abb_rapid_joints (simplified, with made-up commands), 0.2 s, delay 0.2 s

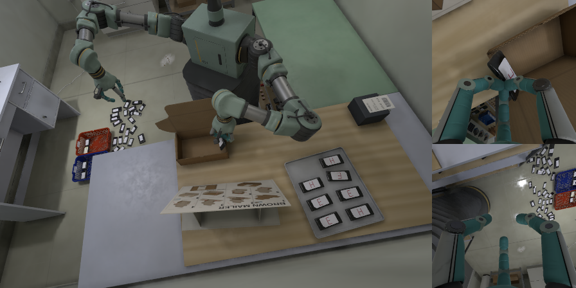R joints 127 53 -116 102 -103 109 -77, 465 -315 1059, 0 0 -100, -6 -100 0, 50, tips 0 -33 147, 28 16 147, -29 16 147. L joints 86 54 -67 131 -126 124 -15, 386 221 991, 8 -10 -99, 66 -74 13, 0, tips 0 8 134, 7 -4 133, -4 -3 134. Torso joints 326. Base. Camera 698 496 1785, -30 -32 -90, -52 84 -13
T_ROB_R: MoveAbsJ [127.2,52.5,-116.3,102.1,-103.0,108.9,-77.1], v10, fine, tool0;
T_ROB_R: g_MoveTo 49.9;
T_ROB_R: Set_thumb [0.0,-33.0,146.7];
T_ROB_R: Set_index [28.4,16.5,147.0];
T_ROB_R: Set_middle [-28.8,16.3,147.2];
T_ROB_L: MoveAbsJ [85.9,54.2,-67.5,130.7,-125.6,123.6,-14.6], v10, fine, tool0;
T_ROB_L: g_MoveTo 0.0;
T_ROB_L: Set_thumb [0.0,7.7,134.2];
T_ROB_L: Set_index [6.8,-3.8,133.4];
T_ROB_L: Set_middle [-3.8,-2.7,134.3];
Set_torso [325.6];
Set_base [0.0,0.0,0.0];

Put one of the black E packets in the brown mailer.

T_ROB_R: MoveAbsJ [127.3,52.6,-116.3,102.4,-103.0,108.9,-77.0], v10, fine, tool0;
T_ROB_R: g_MoveTo 50.2;
T_ROB_R: Set_thumb [0.0,-34.0,146.8];
T_ROB_R: Set_index [28.2,16.7,147.5];
T_ROB_R: Set_middle [-29.2,16.4,147.0];
T_ROB_L: MoveAbsJ [85.0,31.6,-74.5,113.0,-133.4,119.2,-11.7], v500, fine, tool0;
T_ROB_L: Set_thumb [0.0,-0.5,128.3];
T_ROB_L: Set_index [-2.9,1.6,126.0];
T_ROB_L: Set_middle [6.1,3.4,126.4];
Set_base [-0.1,0.1,0.0];
